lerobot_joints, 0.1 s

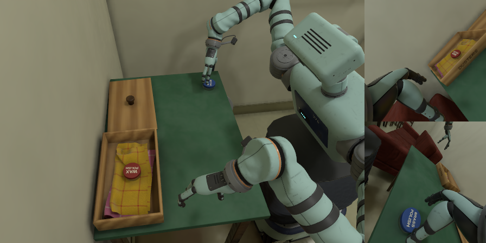R joints 93 136 -73 130 155 -57 -34, 419 -356 63, 0 0 -100, 60 80 0, 81, tips 12 -7 104, 18 87 105, 3 86 105. L joints 104 75 -43 107 106 -106 81, 636 211 175, 9 -1 -100, -99 12 -9, 78, tips 13 7 104, 18 -83 106, 3 -85 105. Torso joints 44. Base. Camera 742 438 723, -16 -64 -75, -97 25 0
{"right_j1.pos": 93.3, "right_j2.pos": 136.4, "right_j3.pos": -72.7, "right_j4.pos": 130.5, "right_j5.pos": 155.0, "right_j6.pos": -57.3, "right_j7.pos": -33.9, "right_grip.pos": 100, "right_thumb_x.pos": 12.4, "right_thumb_y.pos": -7.2, "right_thumb_z.pos": 104.2, "right_index_x.pos": 17.7, "right_index_y.pos": 86.5, "right_index_z.pos": 105.1, "right_middle_x.pos": 3.2, "right_middle_y.pos": 86.0, "right_middle_z.pos": 105.0, "left_j1.pos": 104.3, "left_j2.pos": 75.1, "left_j3.pos": -42.9, "left_j4.pos": 106.8, "left_j5.pos": 105.9, "left_j6.pos": -105.6, "left_j7.pos": 80.8, "left_grip.pos": 97, "left_thumb_x.pos": 12.5, "left_thumb_y.pos": 6.6, "left_thumb_z.pos": 104.4, "left_index_x.pos": 17.8, "left_index_y.pos": -82.7, "left_index_z.pos": 106.2, "left_middle_x.pos": 3.4, "left_middle_y.pos": -85.2, "left_middle_z.pos": 105.4, "t1.pos": 43.8, "forward.pos": 0.0, "left.pos": 0.0, "turn_left.pos": 0.0}

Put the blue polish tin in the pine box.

{"right_j1.pos": 92.8, "right_j2.pos": 136.0, "right_j3.pos": -74.8, "right_j4.pos": 131.3, "right_j5.pos": 153.2, "right_j6.pos": -54.5, "right_j7.pos": -35.6, "right_grip.pos": 92, "right_thumb_x.pos": 12.4, "right_thumb_y.pos": -2.2, "right_thumb_z.pos": 104.2, "right_index_x.pos": 17.7, "right_index_y.pos": 82.5, "right_index_z.pos": 105.1, "right_middle_x.pos": 3.2, "right_middle_y.pos": 81.0, "right_middle_z.pos": 105.0, "left_j1.pos": 104.3, "left_j2.pos": 75.1, "left_j3.pos": -42.8, "left_j4.pos": 106.8, "left_j5.pos": 105.9, "left_j6.pos": -105.6, "left_j7.pos": 80.8, "left_grip.pos": 97, "left_thumb_x.pos": 12.6, "left_thumb_y.pos": 6.2, "left_thumb_z.pos": 104.9, "left_index_x.pos": 17.8, "left_index_y.pos": -84.8, "left_index_z.pos": 105.3, "left_middle_x.pos": 3.4, "left_middle_y.pos": -85.3, "left_middle_z.pos": 105.4, "t1.pos": 43.8, "forward.pos": 0.1, "left.pos": 0.2, "turn_left.pos": 0.0}
